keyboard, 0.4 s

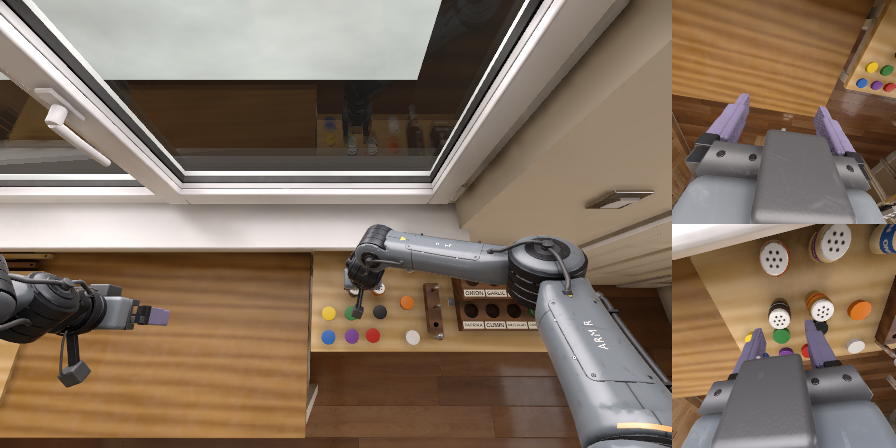R 67 869 146, 0 100 0, 100 0 0, 57. L -388 600 39, 0 100 0, 100 0 0, 94. Base. Head 0 69. Camera 986, 0 93 36, 100 0 0

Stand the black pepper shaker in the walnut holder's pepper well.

R> a8 f11 w1
